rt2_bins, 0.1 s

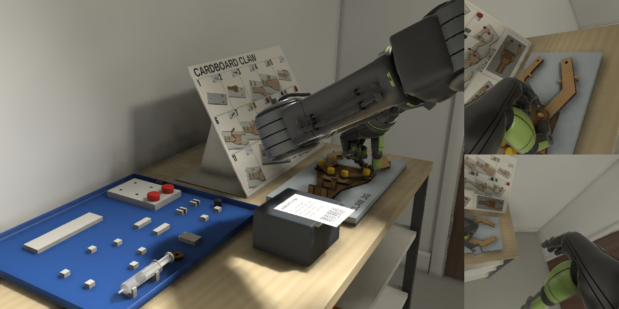R 380 -140 362, 0 0 -100, 100 0 0, 96, tips 15 -12 123, 21 106 124, 4 106 125, -13 107 122, -28 104 102. L 488 69 30, -3 -2 -100, -100 -3 4, 10, tips 18 -29 107, 18 -63 108, 6 -44 65, -10 -42 57, -22 -41 52. Base. Camera -465 675 450, 90 -28 -33, -29 -96 0

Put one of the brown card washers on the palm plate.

0 128 128 128 128 128 128 0 128 128 128 128 128 128 128 128 128 128 128 128 128 128 128 128 128 128 128 128 128 201 128 129 127 128 126 128 128 128 130 128 128 129 127 128 129 128 128 128
